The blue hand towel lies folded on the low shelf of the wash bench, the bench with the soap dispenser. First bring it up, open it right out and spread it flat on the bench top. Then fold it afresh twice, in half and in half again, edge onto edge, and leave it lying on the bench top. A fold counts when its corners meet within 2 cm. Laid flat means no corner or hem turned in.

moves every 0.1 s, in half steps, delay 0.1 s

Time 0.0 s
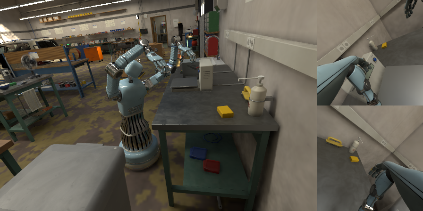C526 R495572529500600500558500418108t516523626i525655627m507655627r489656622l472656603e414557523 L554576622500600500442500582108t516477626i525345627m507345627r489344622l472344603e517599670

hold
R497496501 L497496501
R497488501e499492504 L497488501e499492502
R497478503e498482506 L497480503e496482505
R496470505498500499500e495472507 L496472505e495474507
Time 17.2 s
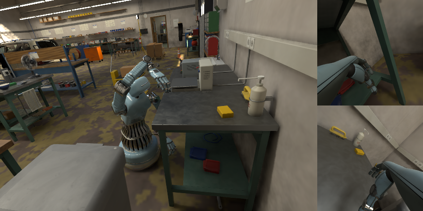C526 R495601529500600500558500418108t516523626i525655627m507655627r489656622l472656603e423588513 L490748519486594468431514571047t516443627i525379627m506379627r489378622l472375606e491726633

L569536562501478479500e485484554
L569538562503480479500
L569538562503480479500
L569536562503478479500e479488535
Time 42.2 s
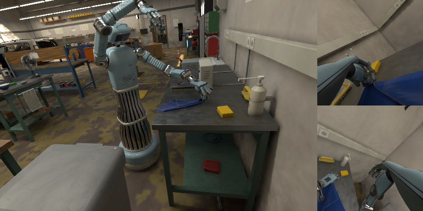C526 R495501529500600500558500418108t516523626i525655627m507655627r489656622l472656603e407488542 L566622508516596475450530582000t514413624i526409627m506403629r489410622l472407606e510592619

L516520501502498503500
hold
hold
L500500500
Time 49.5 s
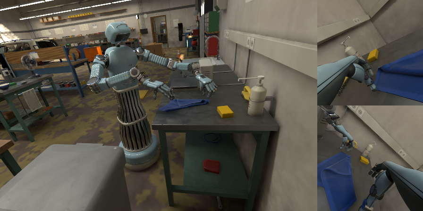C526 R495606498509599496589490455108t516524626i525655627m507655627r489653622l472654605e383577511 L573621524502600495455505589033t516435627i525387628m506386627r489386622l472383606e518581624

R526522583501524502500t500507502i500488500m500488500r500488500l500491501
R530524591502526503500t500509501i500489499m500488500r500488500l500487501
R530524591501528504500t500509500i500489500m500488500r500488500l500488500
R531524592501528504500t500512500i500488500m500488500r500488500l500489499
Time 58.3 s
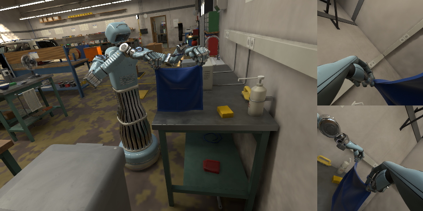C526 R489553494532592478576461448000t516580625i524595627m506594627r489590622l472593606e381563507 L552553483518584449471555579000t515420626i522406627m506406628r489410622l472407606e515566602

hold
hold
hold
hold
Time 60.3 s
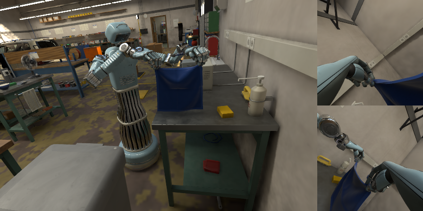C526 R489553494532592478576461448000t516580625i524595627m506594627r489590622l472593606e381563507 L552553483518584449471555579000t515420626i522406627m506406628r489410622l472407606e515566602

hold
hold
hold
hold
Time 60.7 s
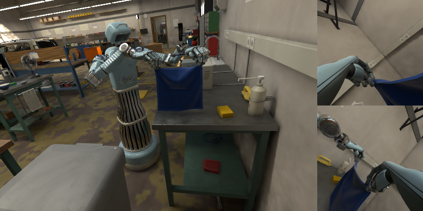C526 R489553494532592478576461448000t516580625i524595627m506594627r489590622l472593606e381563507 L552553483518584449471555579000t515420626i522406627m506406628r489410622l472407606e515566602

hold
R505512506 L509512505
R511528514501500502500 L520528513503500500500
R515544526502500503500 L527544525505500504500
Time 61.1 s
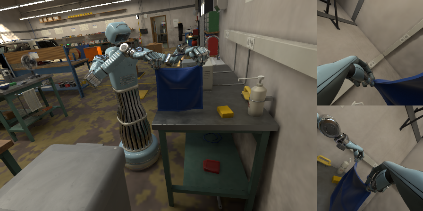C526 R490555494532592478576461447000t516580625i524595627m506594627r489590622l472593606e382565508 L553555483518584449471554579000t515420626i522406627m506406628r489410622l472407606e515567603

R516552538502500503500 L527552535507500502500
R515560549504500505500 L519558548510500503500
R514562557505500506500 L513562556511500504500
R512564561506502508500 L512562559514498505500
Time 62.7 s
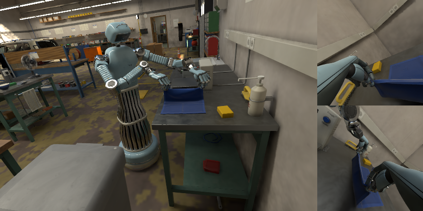C526 R500607538509599492575487435000t516580625i524595627m506594627r489590622l472593606e406590527 L564608527507598483458518589000t514420626i522406627m506406628r489410622l472407606e519581638

R505542536505504504500 L506542534511496504500
R505536529505504504500e515512519 L506534531508498504500
R505530526504504505500 L505532526507498502500
R505528526502502503500 L505528526507498502500
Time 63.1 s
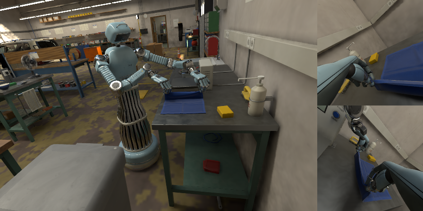C526 R501616545506600495573492432000t516580625i524595627m506594627r489590622l472593606e409593531 L565616534505599489456512589000t514420626i522406627m506406628r489410622l472407606e519582642

R504530528502502503500 L505530526507498502500
R504530528502502503500 L504528525505498504500e501496514
R504528525504504502500 L504528525505498504500
R503522520504504502500 L504524522507498502500
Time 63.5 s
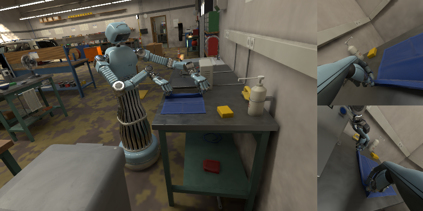C526 R502622551503600496572495431000t516580625i524595627m506594627r489590622l472593606e412596536 L566623540503600494454507589000t514420626i522406627m506406628r489410622l472407606e518583645

R502516516502502503500 L501516514504498502500
R500510507 L500506507
hold
R498500501
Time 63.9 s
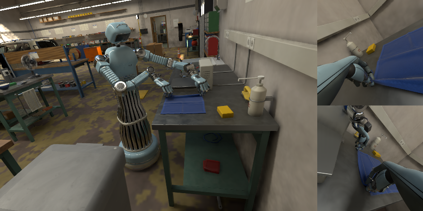C526 R503626555501600498571498429000t515580625i524595627m506594627r489590622l472593606e413597539 L567626543501600496453504588000t514420626i522406627m506406628r489410622l472407606e518583647

R498498501
Lm500508497
Rt502510497i500495498m501500499r500506501l499506501 L499500498t503485494i501507497m500502498r500494501l500494501
R500500500t501496501i501509500m501512500r500512501l499516501 Lt502503500i502491500m501489500r500484501l499486501
Rt501485501i501518500m500515500r500518500l500517501 Lt502514501i502481500m500485500r500479500l500481500
Rt501486501i500518500m500517500r500513500l500513500 L498500501t502516501i500480500m500483500r500485500l500486500
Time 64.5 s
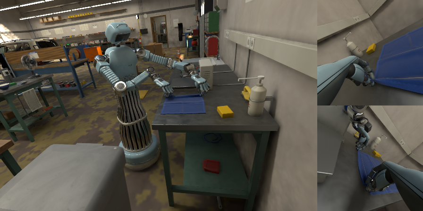C526 R503626555502600498571498429005t516579626i525600627m507601627r489599623l471604608e413597539 L567627543501600496453504588003t516420626i525401627m506399627r489399623l471397608e518583646

Rt500490501m500511500r500512499l501511498 Lt500514501i500487500m500488500r500489499l501488499
Rt499493501i500504500r500508499 Lt499510501i500496500m500494500
Rt499493501
Rt500498500i500499500 Lt500497499
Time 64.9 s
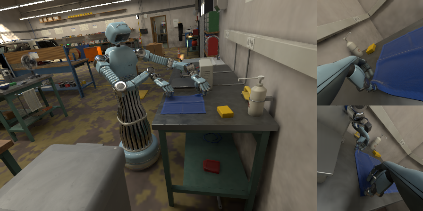C526 R503626555502600498571498430033t516566627i525615627m506614627r489613623l472616606e413597539 L567627543501600496453504588036t516438629i525385627m506385627r489385623l472383607e518583647

Rt501503498 Lt501496497
Rt501503497
Rt500501499
hold
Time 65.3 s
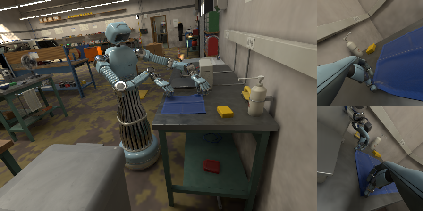C526 R503626555502600498571498430035t516564627i525615627m506615627r489615622l472618606e413597539 L567627543501600496453504588035t516437627i525385627m506385627r489384622l472382607e518583647

L500500500
hold
R499502498
L499500498
R498502501
L498502501
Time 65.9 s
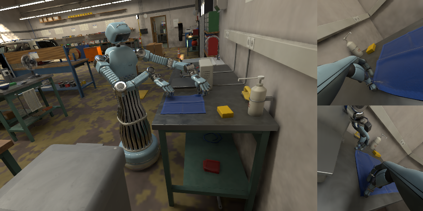C526 R503627555502600498571498430034t516564627i525614627m506615627r489615622l472618606e413597539 L567627543501600496453504588034t517435627i525385627m506385627r489384622l472382607e518583646

hold
Rm500499500 L498498501t500501500i500501500m500501500r500501500l500501500
R500484503499502498500 L500484503
R498470507498504497500t500501500m500500501r500499500l500499500 L500470507499502498500t500499500r500504500l500504500
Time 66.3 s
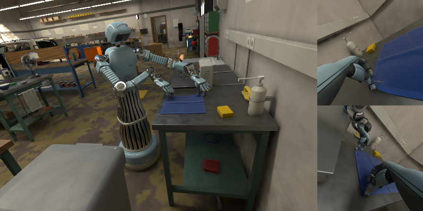C526 R502627555502600498571498429034t516564627i525614627m506615627r489615622l472618606e413598539 L567627543501600496453504588034t517436627i525385627m506385627r489384622l472382607e518583647

R496462508498504497500i500499500m500499500 L503462510t499500500i500501500m500501500r500501500l500501500
R498466507498504497500 L503466510499502498500
R498480504 L501478504
R498492501
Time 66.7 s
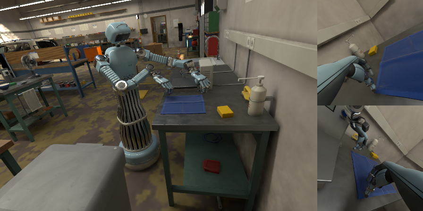C526 R502619556504600496568495427033t516564627i525614627m506613627r489615622l472617606e416596540 L568620545503600495455505589033t516435627i525386627m506386627r489386622l472384607e519579649

hold
hold
hold
R500498500 L498498501
Re509500495 Le504504502
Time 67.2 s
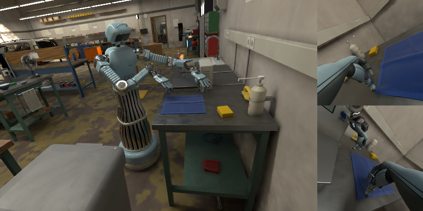C526 R502619556504600496568495427033t516564627i525614627m506613627r489615622l472617606e416596540 L568619545502600495455505589033t516436627i525386627m506386627r489386622l472384607e519579649

Re512506493 L500496500e506508501
Re514514495 Le507512502
Re515518496 Le507514502
R498498501e518522497 Le510516503
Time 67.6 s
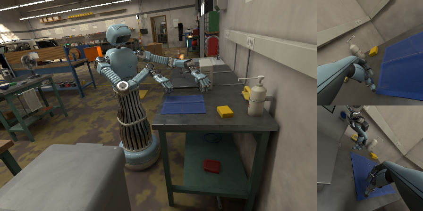C526 R502619556504600496568495427033t516564627i525614627m506613627r489615622l472617606e418597539 L568619545502600495454505589033t516436627i525386627m506386627r489386622l472384607e520581650

Re519522495 Le510518503
Re522522496 Le511518501
Re522524496 Le510520503
Re522524496 Le510520503
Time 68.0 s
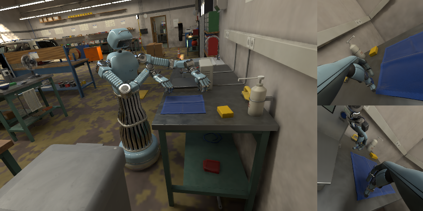C526 R502619556504600497568495427033t516564627i525614627m506613627r489615622l472617606e423604538 L568619545502600495454505589033t516436627i525386627m506386627r489386622l472384607e523586650

Re520522497 Le508518501
Re520508490 L497498500e508514501
Re521476471 L497500500e507514500
Re518460464 L500500500e504512499
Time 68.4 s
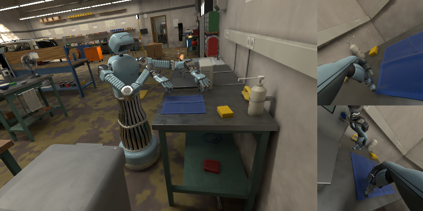C526 R502619556504600497569495427033t516564627i525614627m506613627r489615622l472617606e426607536 L567619545502600495455505589033t516436627i525386627m506386627r489386622l472384607e524589650

R499502498e513468475 L500502500e504508499
Re507484487 Le503506500
hold
hold
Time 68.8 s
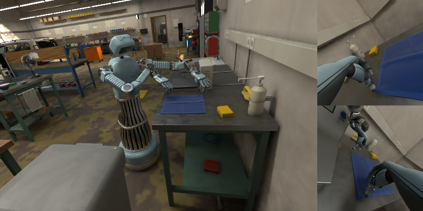C526 R502619556504600496568495427033t516564627i525614627m506613627r489615622l472617606e429600530 L568619545502600495454505589033t516436627i525386627m506386627r489386622l472384607e525591650

R498510504 L498510504
R496524505e499498498 L497524510
R496532505498500501500e497490492 L496532511
R498534504e498486491 L496532508
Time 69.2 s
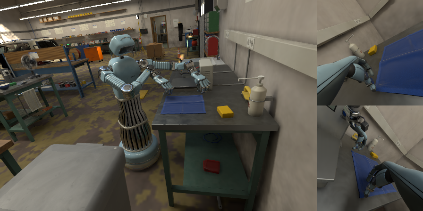C526 R502622557504600496568494427033t516564627i525614627m506613627r489615622l472617606e429600530 L567623546502600495455505589033t516436627i525386627m506386627r489386622l472384607e525592651

R498532504e498492494 L498530507
R497526502e498496494 L498528504
R498518501e499492496 L498520501
R499510498t500504500i500495500m500495500r500495500l500495500e501488494 L498512501t500496501i500505500m500505500r500505500l500505500
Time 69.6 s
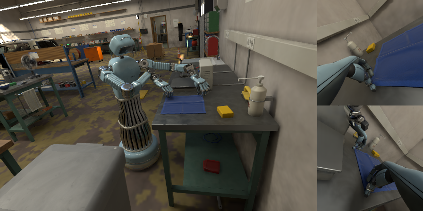C526 R502629558503600496568494427033t516565627i525614627m506613627r489615622l472617606e428598529 L567629548502600495455505589033t516436627i525386627m506386627r489386622l472384607e524594653

R499506498t500505501e502486496 L500504500t500495501
R500506497i500495500m500495500r500495500l500495500e502486496 L500504497i500505500m500505499r500505500l500505500
R500506497501500502500t500506499i500495500m500495500r500495500l500495500e502486496 Lt500494499i500505500m500505499r500505500l500505500
R500506497i500495500m500495500r500495500l500495500e502486496 L500504497i500505501m500505500r500505500l500505500
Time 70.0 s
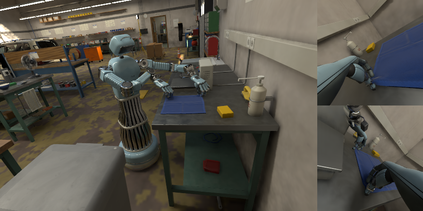C526 R502629557504600496568494427022t516570628i525609627m506608627r489609622l472611606e428595527 L567629547503600495455506589023t516431628i525391627m506392627r489391622l472389607e523595653

R502506499i500495500m500495500r500495500l500495500e502484496 Li500505501m500504501r500505500l500505500
R502504499i500495500m500495500r500495500l500495500e503484498 L502502499i500505500m500504500r500505500l500505500
R500504497i500495500m500495500r500495500l500495500e502486496 L502504499i500505500m500505500r500505500l500505500
R500504497i500495500m500495500r500495500l500495500e502484496 L500504497t500495500i500505500m500505500r500505500l500505500
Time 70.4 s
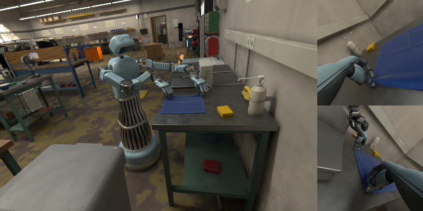C526 R502629557503600496568495427010t516575627i525602627m506601627r489602622l472604606e429590526 L567629547502600495455506589010t516425627i525398627m506398627r489399623l472397607e524595652

R500506497t500503500i500495501m500495501r500495500l500495500e503484498 L500504497t500494499i500505500m500505500r500505500l500505500
R502506499t500505500i500495501m500495501r500495500l500495500e503484498 Lt500496499i500505500m500505500r500505500l500505500
R500506497i500495500m500495500r500495500l500495500e503484498 L503504498t500501500i500505500m500505500r500505500l500505500
R502506496t500499499i500494500m500495500r500495500l500495500e502486499 L503504498t500496499i500505500m500505500r500505500l500506500
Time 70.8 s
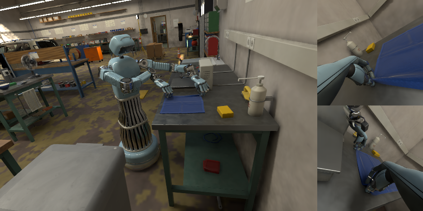C526 R503629557504600496568495427003t516577627i525596627m507596628r489595622l472597606e430586525 L567629546502600495455506589003t516423627i525403627m506404628r489405622l472403607e524595652

Rt500503499i500494500m500495500r500495500l501495500e502492499 Lt500507502i500505501m500505500r500505500
Rt500501500i499499500m500495500 Lm500505499
Rt501506497i498492498m500494499 Lt501488496i498506498m500503498
R499504498500502500500t502514493i497487496m499492497 L499502498t502476491i497510496m500505497
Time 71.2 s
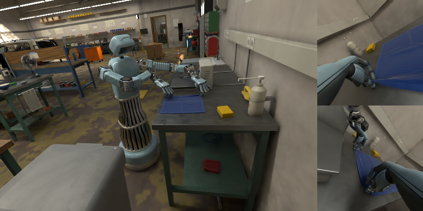C526 R503629556503600496568495427002t516575627i525593627m507593628r489591622l473593606e430585525 L568629546502600495455506589002t516426628i525408627m506409627r489410622l472407607e524595651

R495488484497506500500t502524489i496483494m499489496e501472494 L498486484500502500500t503470487i496513494m499506497
R493466465495512496500t502523491e496454488 L495464464497504500500i497514495
R490444445492518493500e491448485 L492442443496504498500
R489434433490524493500e491430485 L488432431495506496500t503476491
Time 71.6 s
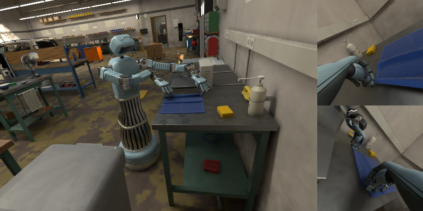C526 R502622549506599492561490422000t516577624i525590627m508591628r489590622l473592606e429577523 L567622539502600494457507590000t515419624i526406627m505407626r489410622l472407607e525594645

R488434426490528493500e493408490 L486434423496508498500
R489440420491532495500e493404498 L486440420496510498500
R488448416492534496500e490408503 L485448415496510498500
R486460413493534498500m497491496e490414510 L484462411499508498500t504475488i494517494m500511497
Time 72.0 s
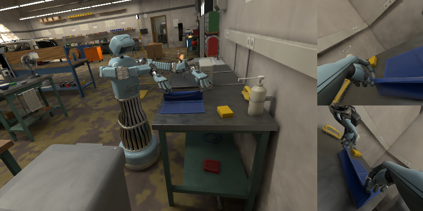C526 R500610531507598483541482411000t516577624i525590627m509591628r489590622l473592606e427557522 L564610521503600491463509592000t515419625i527407628m505407627r489410622l472407607e527591628

R485484408497534500500e486436505 L484484407499508498500
R486508407501532502500e492480499 L484510407499508498500
R489516417503528500500m499490496e494508492 L487520417499506498500t504476488i492514495
R488516436503520500500e495514491 L488514436497504500500
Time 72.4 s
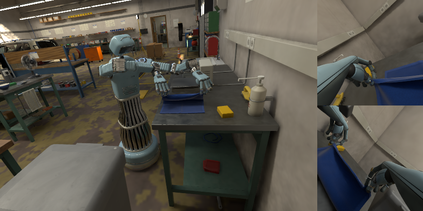C526 R497609513503598482521482404000t515578624i524591627m506592628r489590622l473592606e425550522 L561609503503600491468509594000t515418625i529409627m505407627r489410622l472407607e524589612

R493510465501510502500 L493512468
R500502490500504500500 L498504491499500498500
R500498503
hold
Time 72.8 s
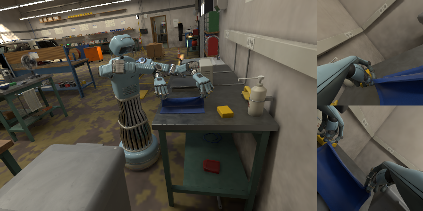C526 R496610507502599483513483402000t515578624i524591627m507592628r489590622l473592606e424552521 L559610497503600490470510595000t514418625i527408627m505407627r489410622l472407607e522589604

hold
R500500500
R499504496 L498504494
R496516478503504500500 L495516476500502500500
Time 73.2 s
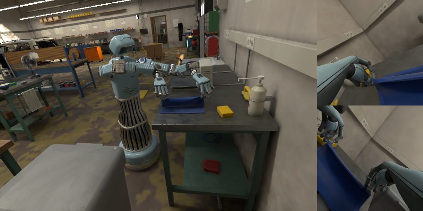C526 R496610507502598483514483402000t515578624i524591627m507592628r489590622l473592606e424552521 L560611497503599490469510595000t514418625i527408627m505407627r489410622l472407607e522589604

R490530457508508501500 L493530458500504500500
R487540444513512500500 L489540443503504500500
R487544444513512500500 L489546443503504500500
R490542457511510501500 L491542456502504499500
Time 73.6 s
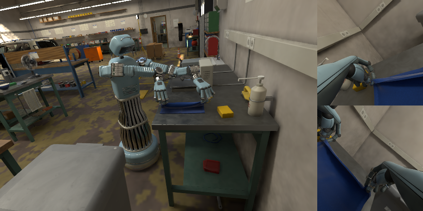C526 R494618498500599490507490401000t514578624i524591627m507592628r489590622l473592606e422556518 L558618487502600492472509596000t514418625i527408627m505407627r489410622l472407607e518589595

R494538472510510500500 L495540471502502499500
R497532482510508500500 L497532480502502499500
R496524488 L499526486
R498512494502502499500 L498512491500500500500
